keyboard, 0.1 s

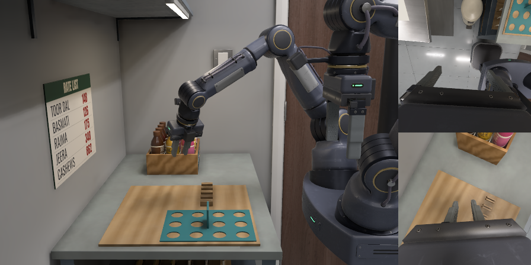R -71 347 1220, -22 89 39, 88 0 48, 30. L 250 174 655, 0 100 0, 5 0 100, 110. Base. Camera 510, 0 23 97, 100 2 0

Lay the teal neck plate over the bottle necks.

R> d9 f4 s23 k1 e4
